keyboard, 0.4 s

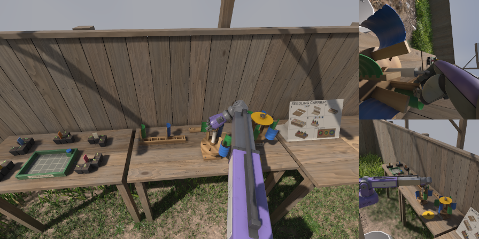R 189 669 731, -34 82 46, -80 2 -61, 3, tips 15 39 121, 23 58 122, 6 56 123, -8 28 64, -17 31 57. Base. Camera 875, 0 63 78, 100 0 0

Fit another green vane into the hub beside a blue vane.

> d10 r1 w5 e12 x3
